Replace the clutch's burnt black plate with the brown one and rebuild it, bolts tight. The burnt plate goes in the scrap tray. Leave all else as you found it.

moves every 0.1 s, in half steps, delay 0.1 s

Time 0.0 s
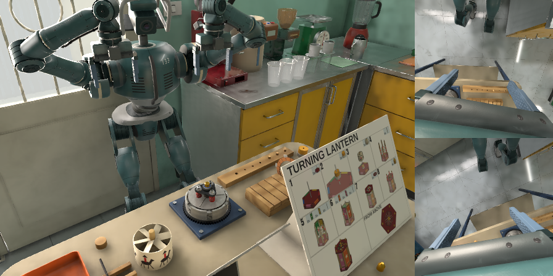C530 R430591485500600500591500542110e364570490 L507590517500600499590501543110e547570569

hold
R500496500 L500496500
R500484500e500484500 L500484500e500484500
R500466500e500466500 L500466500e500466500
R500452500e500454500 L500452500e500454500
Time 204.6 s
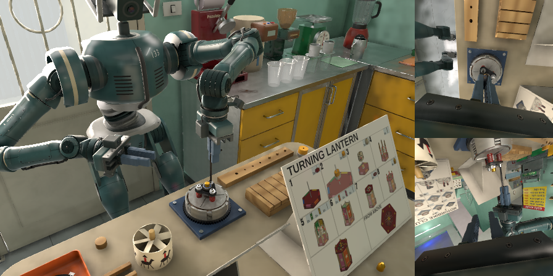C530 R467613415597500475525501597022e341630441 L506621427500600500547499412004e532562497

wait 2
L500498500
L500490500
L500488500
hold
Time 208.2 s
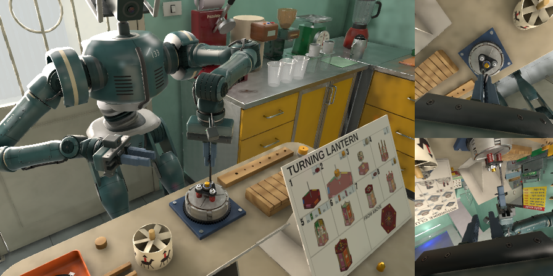C530 R467613415597500475525500597022e341630440 L504622424500600500408500539004e531570493

L493500506500622502500
L496500507500622502500
L496500507500622502500
L498500507500620502500
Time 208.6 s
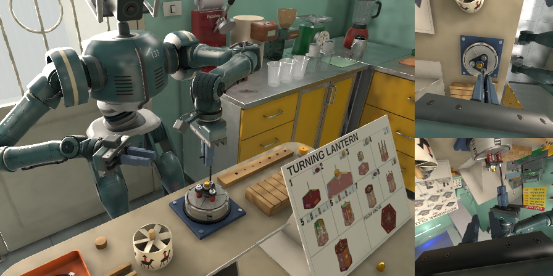C530 R467613415597500475525500597022e341630440 L502622425501600500473500596004e532572493

L500500508500622502500e505500503
L502500508500622502500
L504500507500622502500
L505500505500622500500
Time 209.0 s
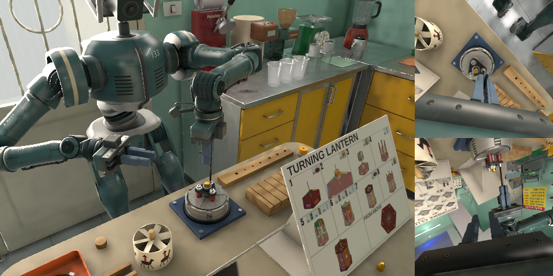C530 R467613415597500475525500597022e341630440 L503622427500600500558500581004e533573494

L505500505500622500500
L507500502500622500500
L506500500500612502500
L504494499500564502500
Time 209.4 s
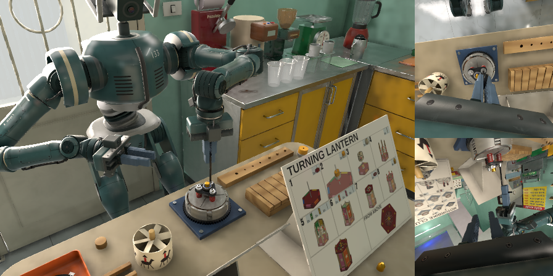C530 R467613415597500475525500597022e341630440 L504622428500600500600500507004e534575495

L500488498500504500500
L496486499500442498500
L492492500498402499500
L493500498500384500500
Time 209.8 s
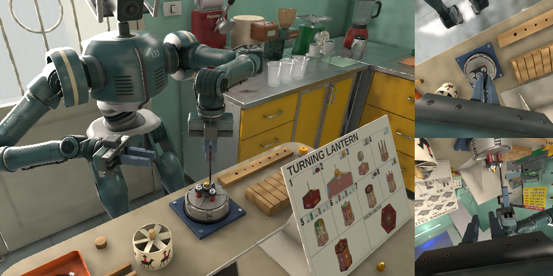C530 R466613415597500474526501597022e341630440 L504620428501600500598499517004e534573495

L495500495500382500500
L494500493500380500500e493488496
L494500493500380500500e493486498
L498500492500380500500
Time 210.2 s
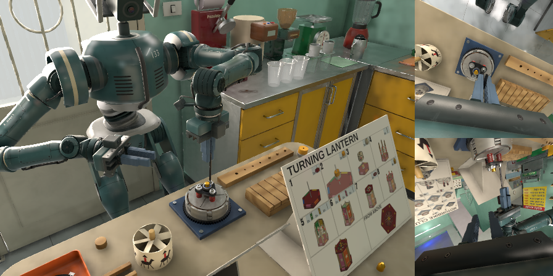C530 R467613415597500474526500597022e341630440 L503620426500600500550500586004e532571494

L500500492500380498500
L500500492500380498500
L502500493500380498500
L504500493500382500500
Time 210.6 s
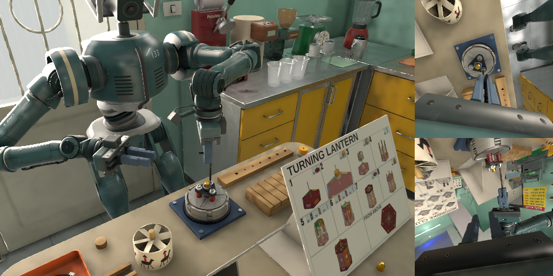C530 R467613415597500474526500597022e341630440 L502620425500600500466500594004e531570493

L507500494498382500500
L507500496500380498500
L508500498500380498500
L508500498500380498500
